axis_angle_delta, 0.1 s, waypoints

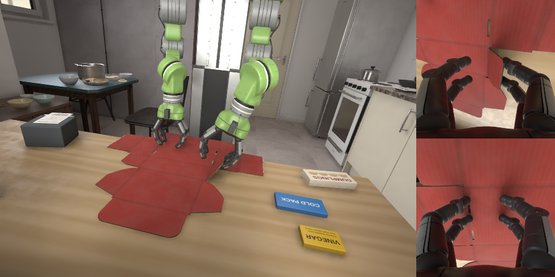R 437 -69 767, 1 0 -100, 0 100 0, 45, tips 18 -31 146, 18 30 146, -18 31 146, -18 -31 146. L 574 119 809, 1 -33 -94, 0 94 -33, 46, tips 18 31 146, 18 -31 147, -18 -31 147, -18 31 147. Base. Camera 1121 181 1103, -91 -15 -40, -20 98 9

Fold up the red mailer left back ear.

right position: -0.1 -0.1 -0.6; rotation: -0.60 0.77 0.21 0.4; gripper: 4.8; index: 0.0 0.3 0.2; middle: 0.0 0.0 0.1; ring: 0.0 0.0 0.1
left position: 0.0 -2.7 0.9; rotation: 1.00 0.03 -0.03 1.1; gripper: 4.4; thumb: 0.0 -0.1 0.0; index: 0.0 -0.1 0.0; middle: 0.0 -0.1 0.0; ring: 0.0 0.0 0.0
